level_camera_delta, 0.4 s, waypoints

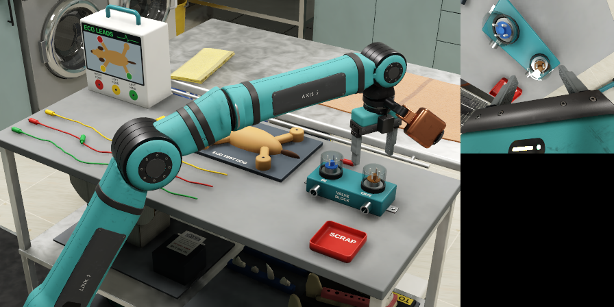R 325 853 1441, 0 100 0, 90 0 44, 84. Camera 988, 0 51 86, 100 1 0

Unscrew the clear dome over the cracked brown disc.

R507555495500535500500
